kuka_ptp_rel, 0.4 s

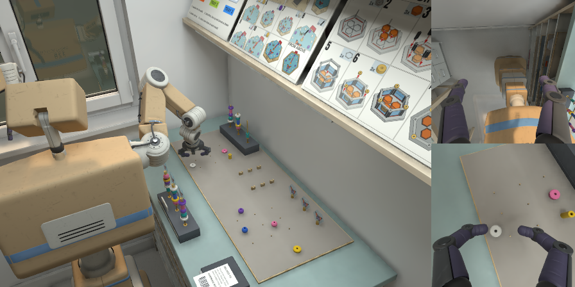R joints 119 12 112 140 70 -28 -128, 295 -510 63, 47 -21 -86, -39 -92 1, 48, tips 0 -33 130, 0 32 130. L joints 157 -8 -144 77 -35 75 -88, 397 98 320, 0 0 -100, 0 -100 0, 126, tips 0 75 146, 0 -74 147. Torso joints 474. Base. Camera -953 -87 1001, 77 -32 -56, -42 -91 -5

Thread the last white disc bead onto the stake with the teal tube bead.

R: PTP_REL {A1 -0.32, A2 5.59, A3 6.14, A4 -1.10, A5 -1.54, A6 -1.93, A7 -9.83}
R: GRIP(47.6)
L: PTP_REL {A1 0.01, A2 0.03, A3 -0.05, A4 -0.01, A5 0.02, A6 0.03, A7 -0.05}
